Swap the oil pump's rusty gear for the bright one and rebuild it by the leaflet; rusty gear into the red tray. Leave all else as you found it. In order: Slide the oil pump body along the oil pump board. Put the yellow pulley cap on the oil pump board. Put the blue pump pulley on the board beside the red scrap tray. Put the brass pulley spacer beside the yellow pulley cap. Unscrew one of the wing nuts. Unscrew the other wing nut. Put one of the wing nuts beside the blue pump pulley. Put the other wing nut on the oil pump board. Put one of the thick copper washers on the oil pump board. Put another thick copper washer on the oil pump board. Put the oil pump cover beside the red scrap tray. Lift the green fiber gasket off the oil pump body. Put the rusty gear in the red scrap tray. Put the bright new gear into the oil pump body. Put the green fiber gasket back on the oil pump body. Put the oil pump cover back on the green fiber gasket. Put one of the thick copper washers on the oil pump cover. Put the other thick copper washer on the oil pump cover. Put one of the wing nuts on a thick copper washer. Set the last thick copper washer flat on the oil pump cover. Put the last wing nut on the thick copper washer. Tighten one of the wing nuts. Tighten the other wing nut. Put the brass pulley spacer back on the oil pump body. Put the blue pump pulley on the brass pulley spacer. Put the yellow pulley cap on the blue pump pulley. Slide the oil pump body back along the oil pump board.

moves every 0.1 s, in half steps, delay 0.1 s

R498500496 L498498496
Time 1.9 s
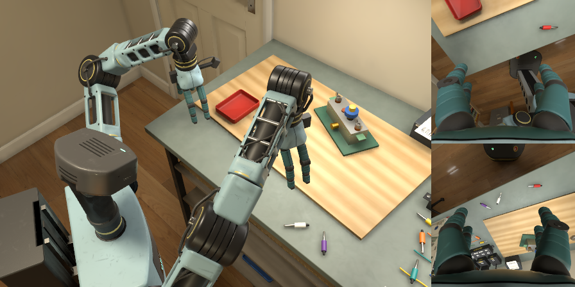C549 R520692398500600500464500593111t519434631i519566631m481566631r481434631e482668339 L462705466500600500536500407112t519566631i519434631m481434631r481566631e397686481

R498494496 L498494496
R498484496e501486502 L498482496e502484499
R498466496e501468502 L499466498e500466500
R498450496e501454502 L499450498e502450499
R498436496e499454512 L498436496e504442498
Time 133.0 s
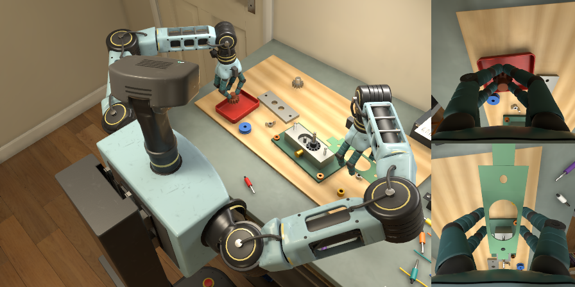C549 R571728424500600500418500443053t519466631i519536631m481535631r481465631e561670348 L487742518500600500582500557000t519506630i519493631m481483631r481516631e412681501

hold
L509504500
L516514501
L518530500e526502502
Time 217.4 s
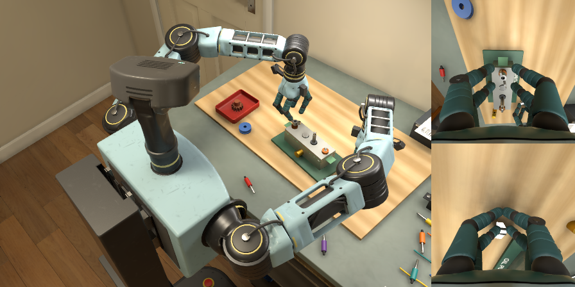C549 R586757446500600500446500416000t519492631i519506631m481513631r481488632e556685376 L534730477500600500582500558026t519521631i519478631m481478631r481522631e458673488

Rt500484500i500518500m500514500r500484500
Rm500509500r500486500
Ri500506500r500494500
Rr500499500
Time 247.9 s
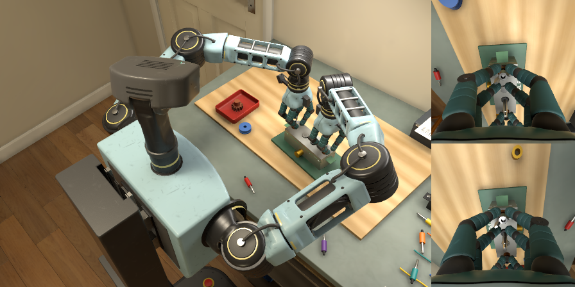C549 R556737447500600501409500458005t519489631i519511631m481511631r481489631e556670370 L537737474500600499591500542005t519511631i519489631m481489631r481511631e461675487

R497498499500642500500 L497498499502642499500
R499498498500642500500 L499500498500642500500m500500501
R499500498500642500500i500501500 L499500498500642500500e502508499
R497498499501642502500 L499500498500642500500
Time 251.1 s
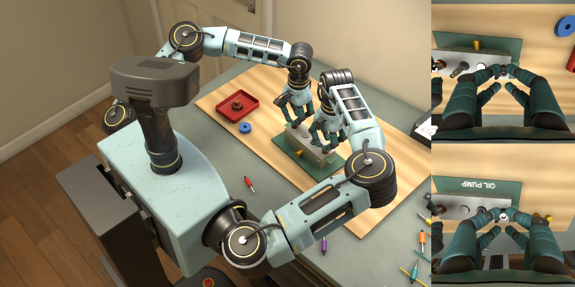C549 R556735447500600500564500423006t519489631i519511631m481511631r481489631e557675370 L537735473500600500436500577006t519511631i519489631m481489631r481511631e461668484

R499514498502604499500e496490502 L499514498500604500500
R499504498500630500500 L497504499500630500500
R499498498500640500500 L497500499502640499500
R497498499500642500500 L497500499502642499500e502514504
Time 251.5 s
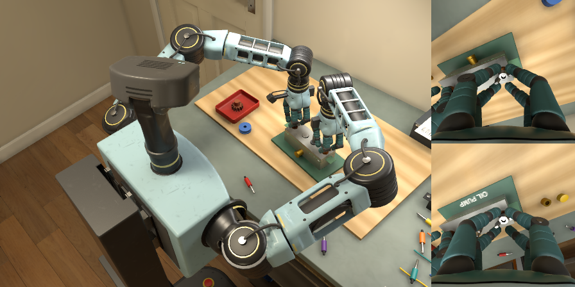C549 R556737447500600500512500401005t519489631i519511631m481511631r481489631e557674370 L537737473500600499489501599006t519511631i519489631m481489631r481511631e462671485

R497498499500642500500 L499500498502642499500
R496498497500642500500 L497500499500642500500
R496500497500642500500 L497500499500642500500
R497498499500642500500 L497498499500642500500
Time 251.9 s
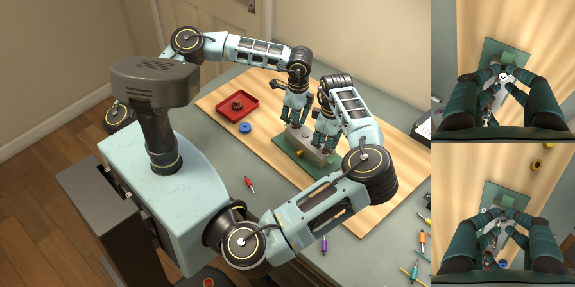C549 R556737447500600500434500425005t519489631i519510631m481511631r481489631e556672370 L537737474500600500566500575006t519511631i519489631m481489631r481511631e462673486

R497500499500642500500r500501500 L499498498502642499500
R497498499500642500500i500502501e490480507 L498500496502642499500
R497498499500642500500 L499498498499642498500m500501501
R497498499500642500500 L497500499500642500500
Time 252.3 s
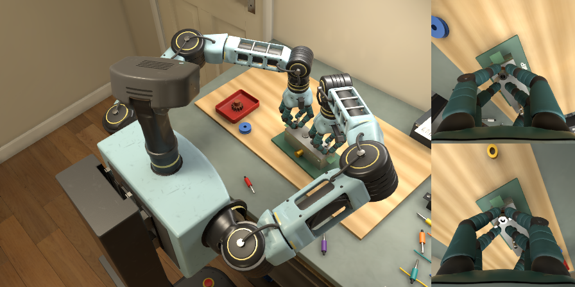C549 R556737447500600500400500498005t519489631i519510631m481511631r481489631e555670371 L537737473500600500600500501005t519511631i519489631m481488631r481511631e462676487

R499498498500642500500 L497500499500642500500m500501500
R499500498501642502500 L497500499502642499500
R499496498501632502500 L499496498499632498500
R499484498500580500500 L497484499499580498500e502498499
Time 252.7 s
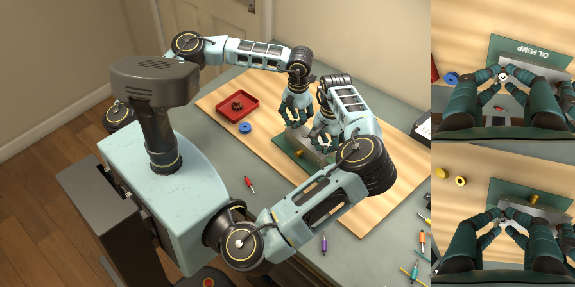C549 R556737447500600500432500573006t519489631i519511631m481511631r481489631e553666371 L537737474500600500568500427005t519511631i519489631m481489631r481511631e462678488

R499472498500514500500 L497472499500514500500e502484495
R497474499500444500500 L497472499500444500500
R498484496500396500500 L498484496500396500500m500499500
R499496498500370500500i500500499e505514502 L499494498500370500500
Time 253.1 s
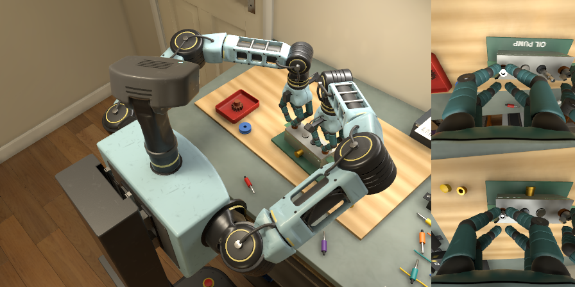C549 R556734447500600500435500576006t519489631i519512632m481511631r481489631e553664371 L537734474500600500564500423006t519511631i519489631m481489631r481511631e461677488

R499498498500362500500 L499500498500362500500
R497498499500360500500 L497500499500360500500
R497498499500358500500i500499500 L497498499500358500500
R499498498501358497500 L497498499500358500500
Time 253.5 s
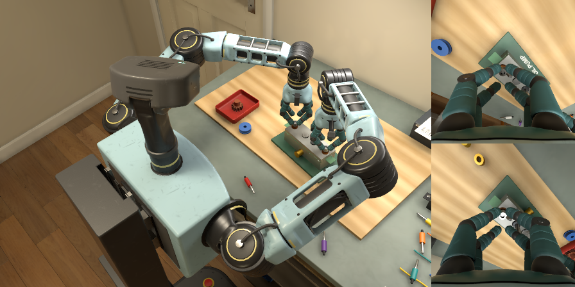C549 R556733447499600500400499506006t519489631i519512631m481511631r481489631e554667371 L537734474500600500600500493006t519511631i519489631m481489631r481511631e461675487

R499500498502358499500 L499498498498358501500e504484491
R499500498500358500500 L499500498498358501500
R499500498500358500500 L499498498498358501500
R497498499500358500500 L498498496500358500500
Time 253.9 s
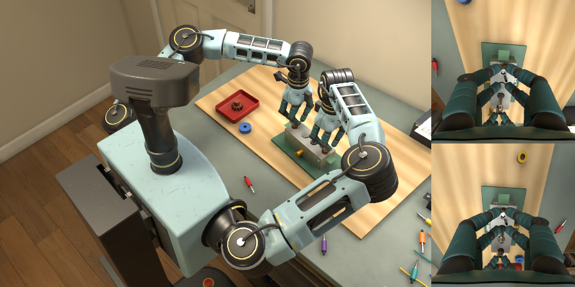C549 R556733447499600500429500430005t519489631i519511631m481511631r481489631e556670370 L537734474500600500572500570006t519511631i519489631m481489631r481511631e461672486

R497500499502358499500 L497498499500358500500
R497500499502358499500 L497498499500358500500
R498500496502358499500e503510501 L497500499498358501500
R499498498502358499500 L497498499498358501500
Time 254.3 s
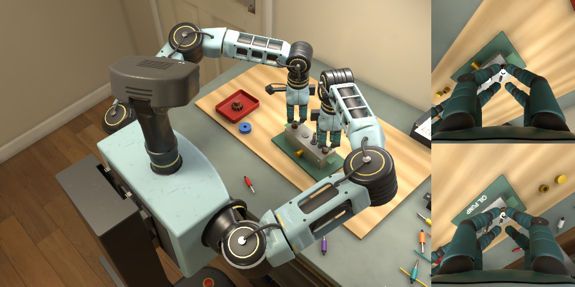C549 R556733447500600500505500400005t519489631i519511631m481511631r481489631e557673370 L537734474501600500496500600006t519511631i519489631m481489631r481511631e461670485

R499500498502370499500 L497502499498368501500e505484488
R499514498500422500500 L499514498500420500500
R498526496500486500500 L499526498500486500500
R499526498500556500500 L499524498500556500500
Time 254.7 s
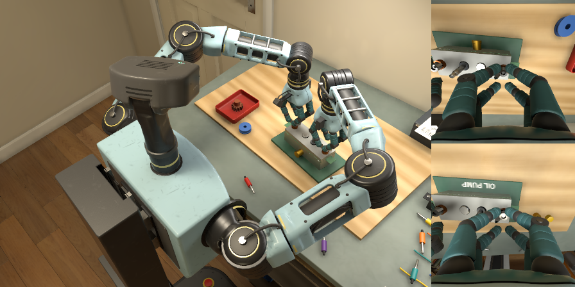C549 R556735447500600500564500423005t519489631i519511631m481511631r481489631e557675370 L537735474500600500436500577006t519511631i519489631m481489631r481511631e461667484

R497514499500602500500 L497514499500604500500
R497504499500630500500 L497504499502630499500
R497500499500638500500r500499500 L497500499502640499500
R497500499500642500500 L497500499502642499500
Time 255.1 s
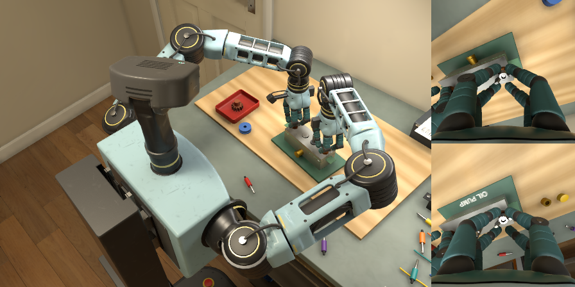C549 R556737447500600500512500401005t519489631i519511631m481511631r481490631e557675370 L537737473500600500489500599005t519511631i519489631m481489631r481511631e462670485

R497500499500642500500e492482506 L497500499500642500500
R497498499500642500500i500501500 L497500499500642500500
R497498499500642500500 L497500499500642500500m500501500
R497498499498642501500 L499500498502642499500
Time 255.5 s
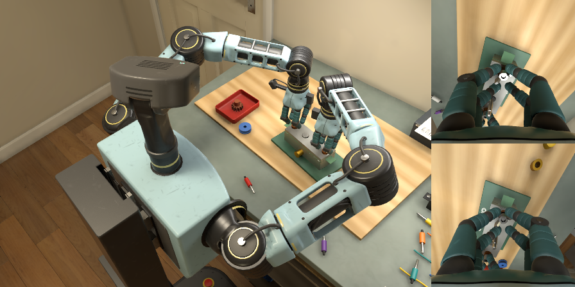C549 R556737447500600501434501425005t519489631i519511631m481511631r481489631e556673370 L537737473500600499566500575005t519511631i519489631m481489631r481511631e461673486

R497498499498634501500 L499500498502634499500
R497498499500596500500r500499501 L499500498500596500500e502506499
R497498499500552500500i500501501
L499498498500518500500
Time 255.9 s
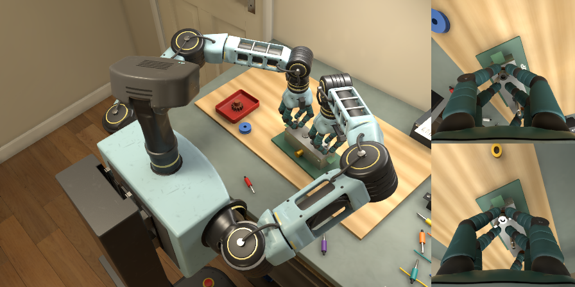C549 R556737447500600500401500484005t519489631i519511631m481511631r481488631e555670371 L537737474500600500599500515005t519511631i519489631m481489631r481511631e462676487

Rr500501500 Lt500501501
hold
hold
R499500498500546500500 L497500499499546498500
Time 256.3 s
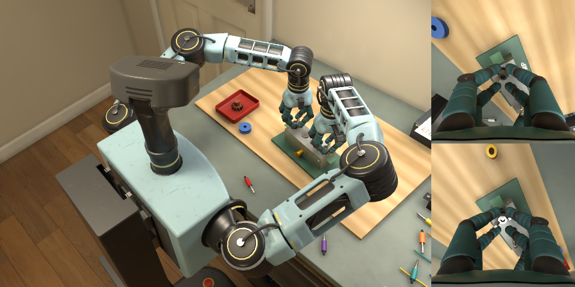C549 R556737447500600500401500489005t519489631i519511631m481511631r481489632e555670371 L537737474500600500599500511006t519511631i519489631m481489631r481511631e462675487

R499500498500592500500 L497500499499592498500t499501500
R499500498500628500500i500501500 L497500499500628500500
R497498499500638500500e488480508 L497500499502638499500m500500499
R497498499500642500500r500500499 L499498498502642499500
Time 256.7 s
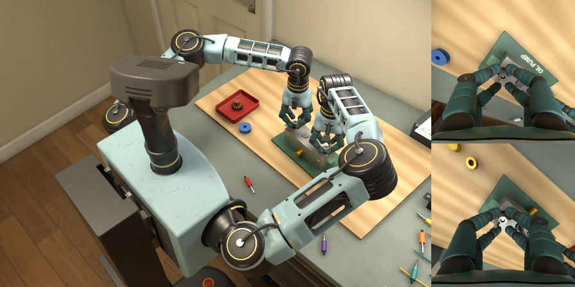C549 R556737447500600500408500539005t519489631i519511631m481511631r481489632e555669371 L537737474500600500592500460006t518511631i519489631m481489631r481511631e461677487

R499496498500632500500 L496496497500632500500
R499484498500580500500 L497484499500580500500
R499472498500514500500 L497472499500514500500
R499474498500444500500i500501500 L497474499500444500500m500500501
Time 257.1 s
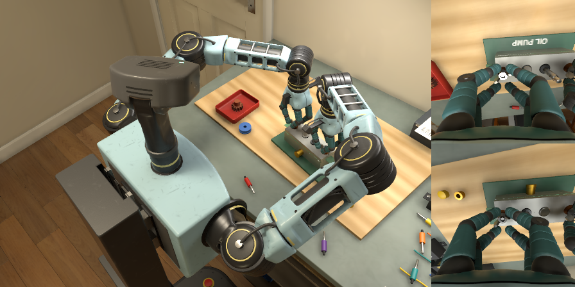C549 R556736447500600500450500587006t519489631i519511631m481511631r481489631e553665372 L537736474500600500549500413006t518512631i519489631m481489630r481511631e461678488

R499484498500398500500 L498484496500396500500e501482493
R499494498500370500500i500499500 L499494498500370500500t501499500
R499498498500360500500i500499500 L499498498500362500500
R497500499500358500500 L497498499500360500500
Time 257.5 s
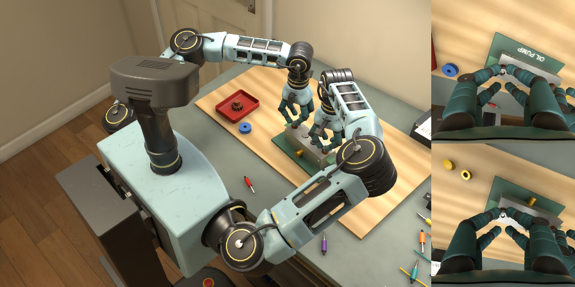C549 R556733447500600500411500546006t519489631i519512631m481511631r481489631e554666371 L537734474500600500589500454006t518511632i519489631m481489631r481511631e461675487

R497500499502358499500 L496498497500358500500
R497500499502358499500e505516502 L497498499500358500500
R498498496500358500500 L499500498500358500500
R498498496500358500500 L499500498500358500500
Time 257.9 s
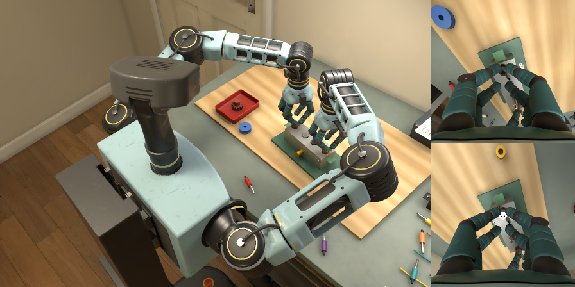C549 R556734447500600500407500464006t519489631i519511631m481511631r481489631e555670370 L537734474500600500594500535005t519511631i519489631m481489631r481511631e461673487

R499498498500360500500 L499498498498358501500e504484491
R497500499502360499500 L497498499498358501500
R497500499502358499500 L497498499498358501500
R497500499502358499500 L497498499500358500500
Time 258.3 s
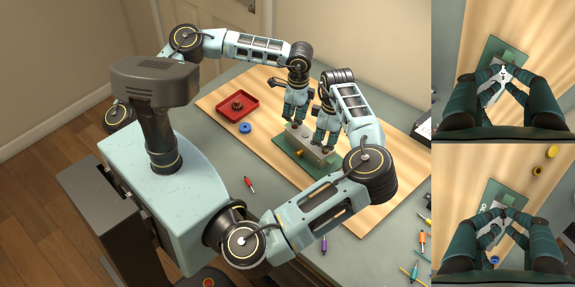C549 R556733447499600500463500407006t519489631i519511631m481511631r481489631e556672370 L537734474500600500537500593005t519511631i519489631m481489631r481511631e461671486

R499498498500358500500 L497500499500358500500
R499498498500358500500 L499498498500358500500
R499502498500368500500 L499502498500368500500
R499514498502420499500 L499514498500420500500
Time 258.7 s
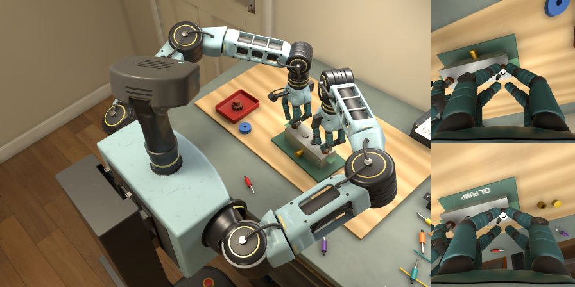C549 R556733447499600500544500410006t519489631i519511631m481511631r481489631e557675370 L537734474500600500456500590005t519511631i519489631m481489631r481511631e461668484

R499526498502486499500e501508502 L497526499500486500500
R497524499502556499500e499500503 L497524499500556500500e505516502
R497514499500604500500e496492505 L497514499500604500500e503516505
R497504499500630500500r500500501 L497504499500630500500e503516505
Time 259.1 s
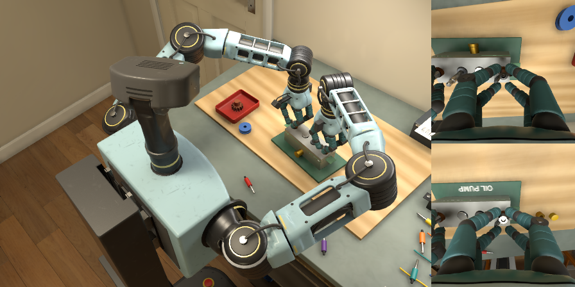C549 R556737447500600500549500413006t519489631i519511631m481511631r481490630e558677370 L537737474500600500452500587005t519511631i519489631m481489631r481511631e462669484

R499500498500640500500r500499501 L497500499500640500500
R499500498500642500500 L497500499500642500500
R496500497500642500500 L497500499500642500500m500499500
R497500499500642500500 L497500499502642499500t499501499
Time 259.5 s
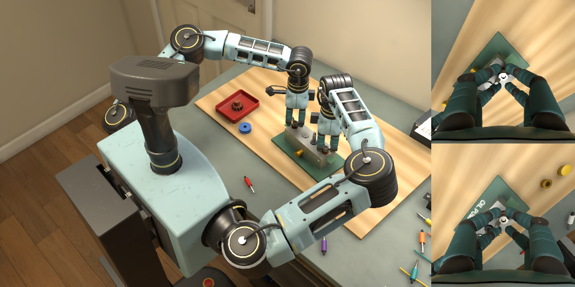C549 R556737447500600501470501405005t519489631i519511631m481511631r481489631e557674370 L537738474500600500530501595005t519511631i519489631m481489631r481511631e462671485

R497500499500642500500i500501500 L497498499502642499500
R497498499500642500500 L498498496502642499500
R497498499500642500500e490482507 L499498498500642500500
R497498499500642500500 L499500498500642500500
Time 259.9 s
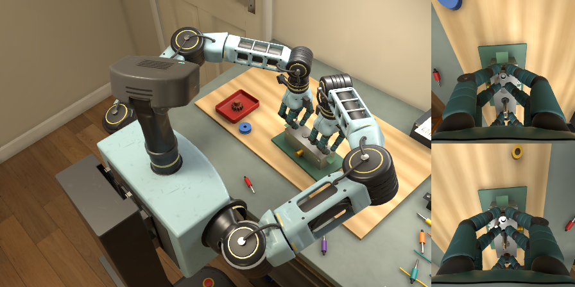C549 R556737447500600500405500468005t519489631i519510631m481511631r481489631e556672370 L537738473500600500595500532006t518511630i519489631m481489631r481511631e462675487

R497498499501642502500 L497498499499642498500
R497498499501642502500 L496498497499642498500t500500501e501508502
R497498499501642502500i500502500 L497500499500642500500
R499498498500642500500 L499498498502642499500
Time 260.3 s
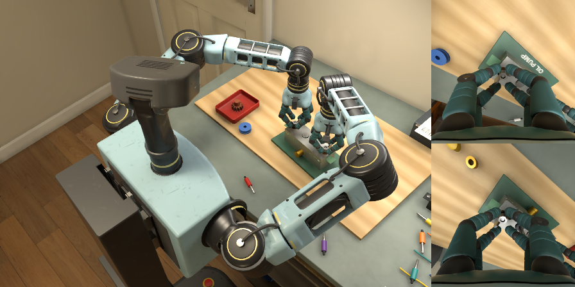C549 R556737447500600500408500539005t519489631i519510631m481511631r481489631e555669371 L537738474500600499592500461006t518511631i519489631m481488631r481511631e461677487

R499496498500632500500 L499496498502632499500m500501500
R499484498500580500500 L497484499499580498500
R497472499500514500500i500501501 L497474499499514498500
R499474498500444500500 L497474499500444500500
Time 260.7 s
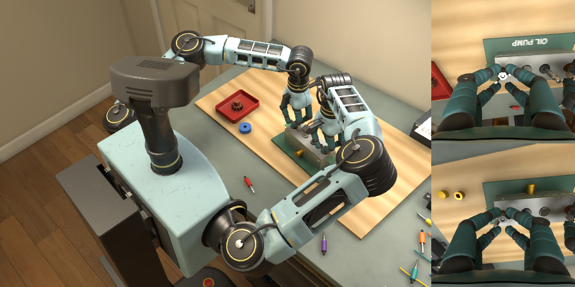C549 R556736447500600500450500587006t519489631i519512631m481511631r481489631e554666371 L537736474500600500549499413006t519511631i519489631m481489631r481511631e461678488

R498484496500396500500e504508500 L496484497500396500500
R499496498500370500500i500499500e505514502 L499494498500370500500
R499498498500362500500 L499498498500362500500
R497500499500360500500 L499500498500360500500
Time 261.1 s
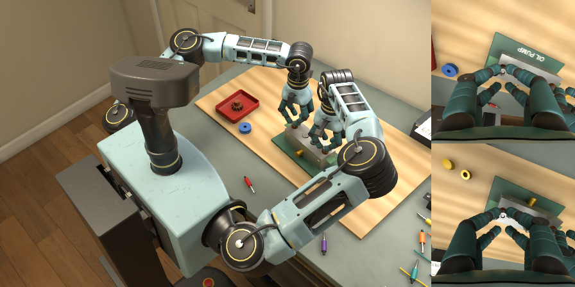C549 R556734447500600501411500546007t519489631i519512632m481511631r481489631e554667370 L537734473501600500589499454006t518511631i519489631m481489631r481511631e461676487

R499500498499358498500 L497498499498358501500e505486493
R499500498499358498500 L498498496498358501500
R499498498500358500500 L497498499500358500500
R497498499500358500500 L499498498500358500500
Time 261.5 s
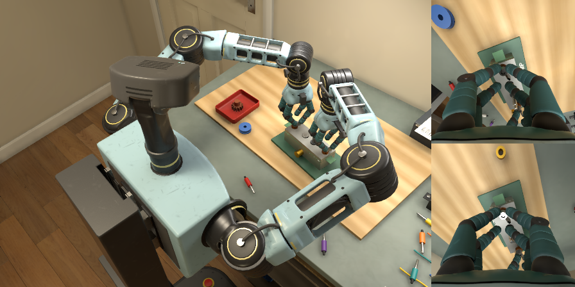C549 R556734447500600500406500465006t519489631i519512631m481511631r481489631e555670370 L537734473500600499594500535006t518511631i519489631m481489631r481511631e461673487

R497498499500358500500 L497500499500358500500
R497500499502358499500 L499500498498358501500
R499500498502358499500 L497498499498358501500e505482488
R498500496502358499500 L499498498498358501500
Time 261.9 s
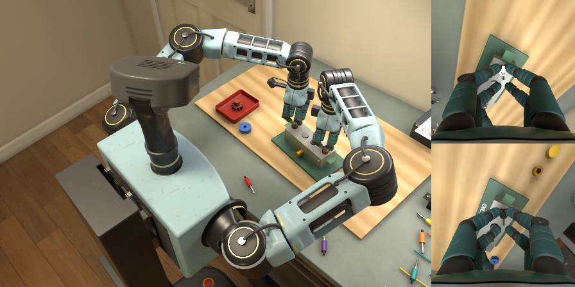C549 R556734447500600500464500407006t519489631i519512631m481511631r481489631e556673370 L537734474500600500537500593006t518511631i519489631m481489631r481511631e461671486

R498498496500358500500e502510504 L497498499500358500500
R496498497500358500500 L497498499500358500500
R497498499500366500500 L497498499500366500500
R499500498502404499500 L497498499500404500500
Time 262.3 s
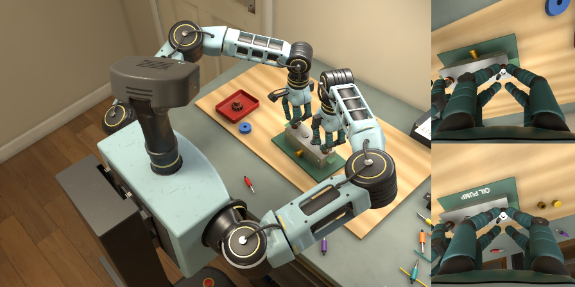C549 R555734447500600500553500415006t519489631i519512631m481511631r481489631e557676370 L537734474501600500447500585006t518511631i519489631m481489631r481511631e461667484

R499500498
hold
R497498499500496500500
L497500499
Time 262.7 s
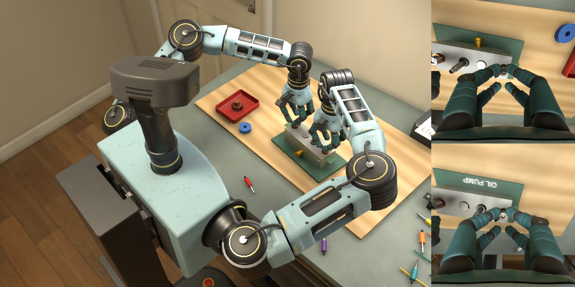C549 R556734447500600500570500429006t519489631i519512631m481511631r481489631e558676370 L537734473500600500430500571006t518511631i519489631m481489631r481511631e461666483

hold
hold
hold
R499514498500516500500 L499514498500516500500
R499526498500538500500 L499526498500536500500
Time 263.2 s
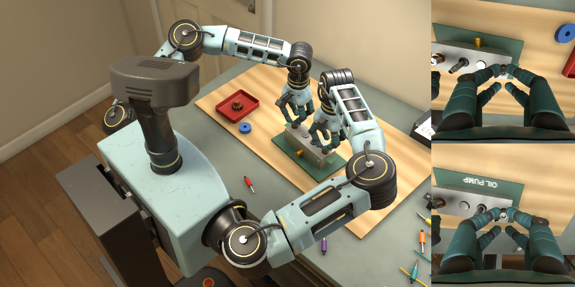C549 R556734447500600500571500429006t519489631i519512631m481511631r481489631e558676370 L537734474500600500430500572006t518511631i519489631m481489631r481511631e461666483

R499526498500568500500 L497524499500568500500
R499514498500594500500 L497514499500594500500
R497504499500612500500 L497502499500610500500
R497500499500618500500e494486505 L496500497500618500500m500499500
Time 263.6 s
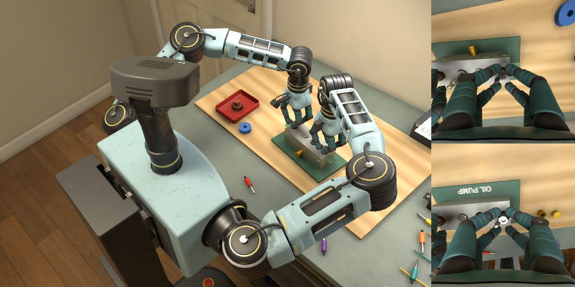C549 R556737447500600500544500410006t519489631i519512631m481511631r481489631e558677370 L537737474500600500457500590005t518511631i519489631m481489631r481511631e462669484

R497500499500620500500i500499500 L499500498500620500500
R497500499500620500500 L497500499500620500500
R497498499500620500500 L497500499502620499500
R497498499500620500500i500499499 L499500498502620499500
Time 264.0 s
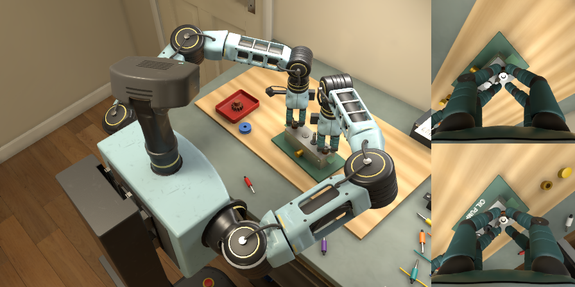C549 R556738447500600501475500403006t519489631i519511631m481511631r481489631e557675370 L537737474500600499525501597005t519511631i519489631m481490631r481511631e462672485

R497498499500622500500 L497500499502622499500m500498500e504512503
R497498499500622500500 L499500498500614500500t500501500
R497498499500622500500 L499498498499582498500
R497498499498614501500 L497498499499544498500m500497501
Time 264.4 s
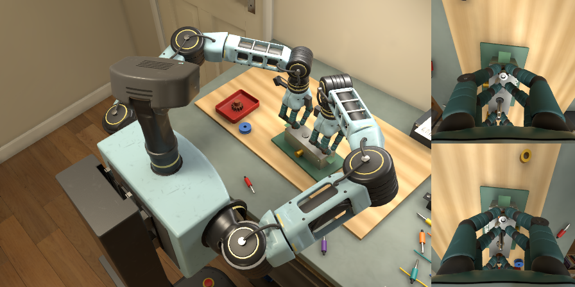C549 R556738447500600501418500443005t519489631i519511631m481511631r481489631e556673370 L537738474500600500582500558005t519510631i519489631m481490630r481511631e462674486

R497498499498582501500i500501500
Lt498503501
R497498499500516500500
Ri500502501 Lm500496502
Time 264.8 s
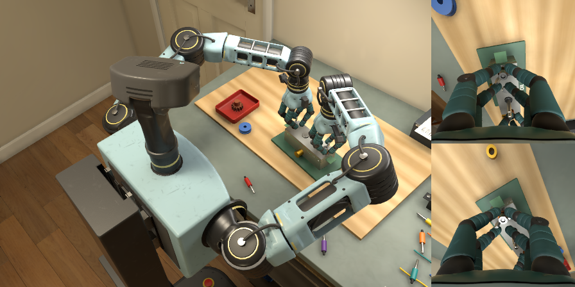C549 R556738447500600500400500491005t519489631i519510630m481511631r481489631e556672370 L537738474501600499591500542004t520510630i519489631m481490630r481511631e461674487

Lt498503501
hold
R497498499500494500500r500499500 L499500498500496500500t498504501
R497498499500484500500 L499500498500484500500m500496501
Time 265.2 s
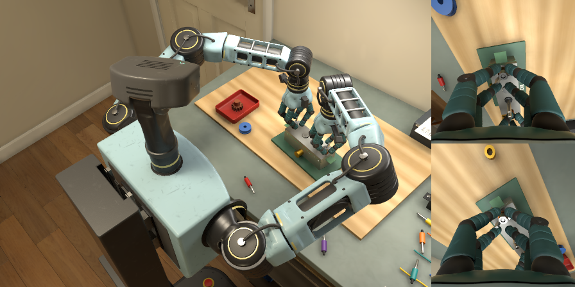C549 R556738447500600500400500492005t519489631i519510631m481511631r481489631e556672370 L537737474501600499591500542005t519510631i519489631m481490631r481511631e461674487

R497498499500474500500i500503501 L499498498500474500500
R497496499500466500500 L499496498500466500500m500496501
R497486499500462500500 L499486498500464500500
R497470499500462500500 L498470496500462500500t500502501
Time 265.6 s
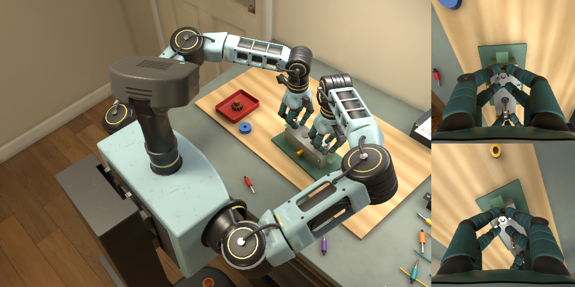C549 R556737447500600500402500479006t519489631i519511631m481511631r481488631e556672370 L537737474500600499585500553007t518512631i519489631m481488631r481511631e461674487

R500462496500468500500 L495462498500468500500m500501500
R501464488500478500500i500499500r500501500 L487464502t501500500m500502499
R506476468500482500500t500488500i500511499m500512500r500489500 L467476510t501510499i500487500m500490499r500513500
R512488440500482500500e516488444 L439486522500504500500t501517499i500480500m500482499r500520500
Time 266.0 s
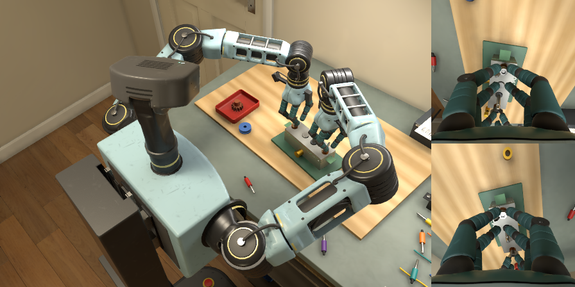C549 R556732446500600500408500460008t519488631i519513632m481512631r481488631e556670368 L536732474501600499573500569009t518514632i519489631m481487632r481511631e459671487

R518502421500480500500 L414502533500510500500
R516514418500482500500i500504500 L395520540501512502500e407498547
R514528430500486500500r500498500 L387538542501514502500
R509534448498490501500 L387556542501514502500
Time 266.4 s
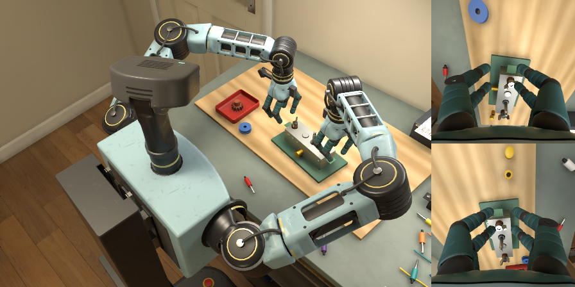C549 R558732435500600501413500451029t519477631i519523631m481522631r481478631e559670358 L525732478501600500575499566043t519530631i519471631m481471631r481529631e449670493

R509548460498490501500 L390566540499514503500
R508568458498490501500 L395568540499514503500
R509578460500492500500 L412564534499512503500
R506568468500494500500 L438554520
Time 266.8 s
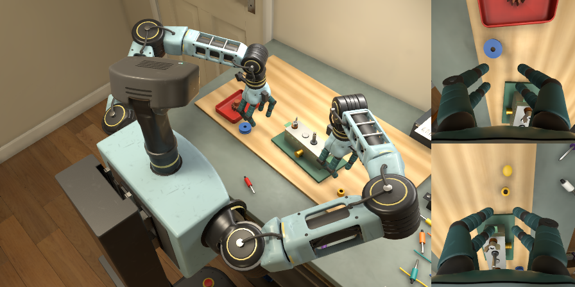C549 R560740427500600500416500445030t519477631i519523631m481523631r481477631e562673351 L506742486501600500580499560045t519531631i519469631m481469631r481531631e431674500

R503548480 L466538508
L486522503
hold
hold
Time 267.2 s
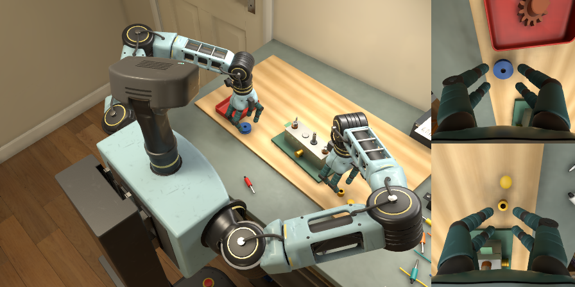C549 R561749423500600500418500443030t519477631i519523631m481523631r481477631e563677348 L498750489500600500582500557045t519531631i519469631m481469631r481531631e424678501

hold
hold
R498514496 L499512498
R498528496499500498500 L499526498502502499500
R498538496 L499536498
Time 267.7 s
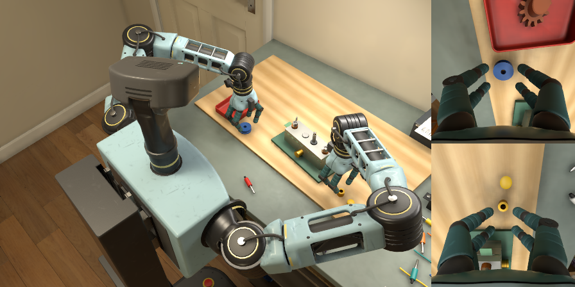C549 R561751423500600500418500443030t519477631i519523631m481523631r481477631e563678349 L498751489500600500582500557045t519531631i519469631m481469631r481531631e425679501

R499536498 L499536498
R497526499 L497524499
hold
hold
